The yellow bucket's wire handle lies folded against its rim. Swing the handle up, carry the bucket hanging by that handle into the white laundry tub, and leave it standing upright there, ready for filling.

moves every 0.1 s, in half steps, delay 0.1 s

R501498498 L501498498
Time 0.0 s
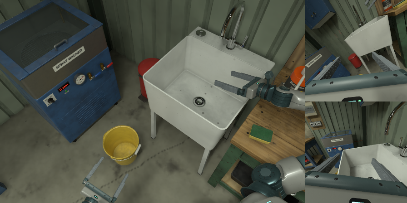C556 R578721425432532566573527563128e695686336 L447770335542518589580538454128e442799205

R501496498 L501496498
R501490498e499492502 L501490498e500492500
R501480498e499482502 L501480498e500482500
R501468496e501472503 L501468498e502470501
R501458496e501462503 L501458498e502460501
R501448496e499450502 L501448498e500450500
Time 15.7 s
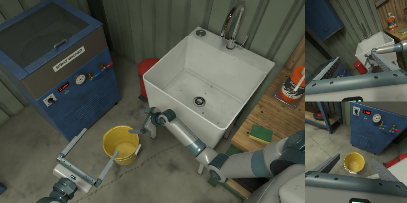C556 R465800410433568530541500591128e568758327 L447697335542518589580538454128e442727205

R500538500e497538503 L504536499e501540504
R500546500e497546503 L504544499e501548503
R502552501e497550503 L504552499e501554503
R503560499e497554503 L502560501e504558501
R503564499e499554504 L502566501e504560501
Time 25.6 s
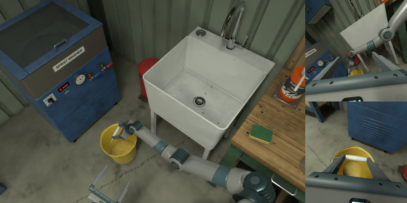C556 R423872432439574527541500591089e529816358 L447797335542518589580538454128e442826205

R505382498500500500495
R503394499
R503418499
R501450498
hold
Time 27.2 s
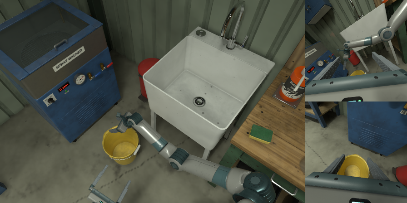C556 R424849432438574528541500591104e528814358 L447797335542518589580538454128e442826205

R545542479501500503500
R561560470
R574574464501502503500
R584586457501502504500e561600432
R592594453501502504500e562598418
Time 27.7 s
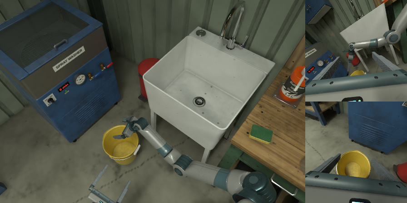C556 R433858428438573528541500591124e535828351 L447797335542518589580538454128e442826205

R596600453502502505500
R600602454
R600602454503504503500
R598600453502504505500
R595596452
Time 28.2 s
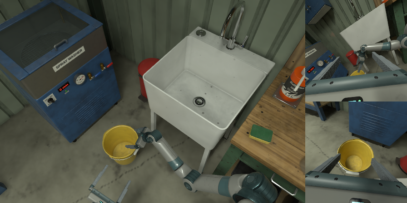C556 R452878419436571530542500591124e550847335 L447797335542518589580538454128e442826205

R589590456501502504500e586554440
R576582464
R560576472501500503500
R537568483501500503500
R520560492
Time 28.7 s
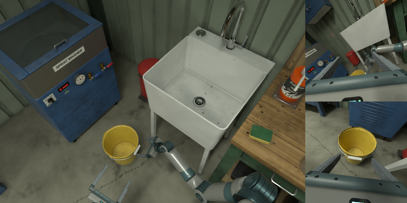C556 R469897411435569532544500590124e566857323 L447797335542518589580538454128e442826205

R503548499
R495536502
R492520504
R494508504
hold
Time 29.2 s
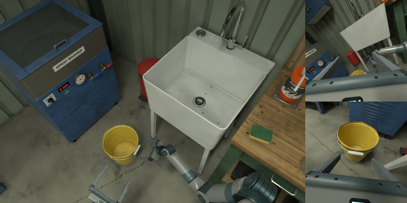C556 R470906410434568532544500590124e568858322 L447797335542518589580538454128e442826205

hold
hold
R493504502
R485512506500502500500
R471526509
R461538514502504501500
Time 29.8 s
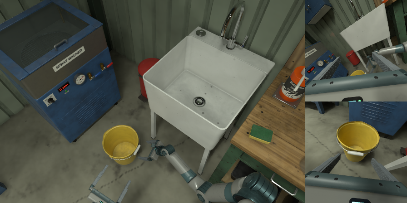C556 R469908411434568532544500590124e567858323 L447797335542518589580538454128e442826205

R453546520
R452548522502504501500
R456542523
R464536519
R474526514
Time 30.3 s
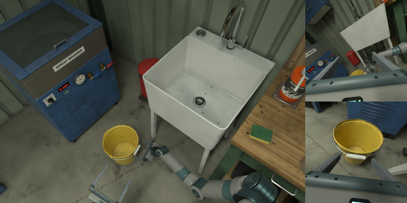C556 R460917414435568534546499589124e559853329 L447797335542518589580538454128e442826205

R482520511
hold
hold
hold
hold
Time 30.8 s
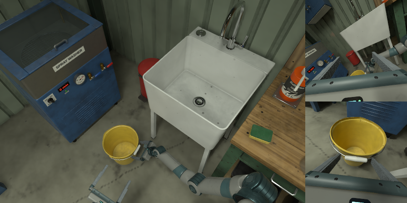C556 R456921416435568534546499589124e555850334 L447797335542518589580538454128e442826205

R500498500499500502462
hold
hold
hold
hold
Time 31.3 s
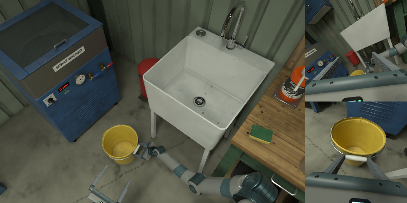C556 R456921416435567534546500589090e556850334 L447797335542518589580538454128e442826205

hold
R500490500499500497495
R500478500e501500503
R497454501497500497500
R493434502499500497500
R485416507497500497500
R477406511498500495500
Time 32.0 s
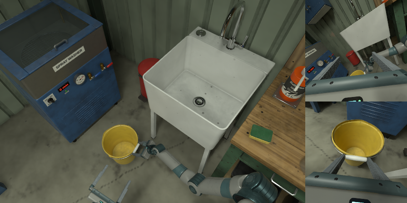C556 R456916417436569533546500589090e555851333 L447797335542518589580538454128e442826205

R466400520498498495500
R456402523498500495500
R445410530498500495500
R438418534498500495500e442440552
R430426537498500495500e440430564
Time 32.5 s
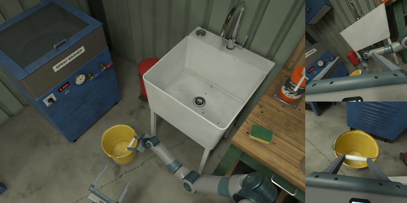C556 R447896421439572532546500589090e547845335 L447797335542518589580538454128e442826205

R424436542498500495500
R419446544
R419458544497500497500
R430470539
R441476531499500497500
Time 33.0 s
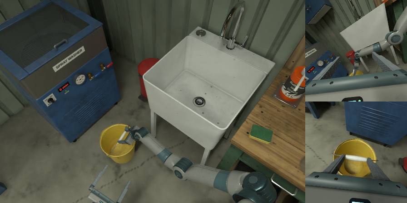C556 R431885429442575530546500589090e534828349 L447797335542518589580538454128e442826205

R459478522
R471472516
R482456509
R492432506500498500490
R497410501
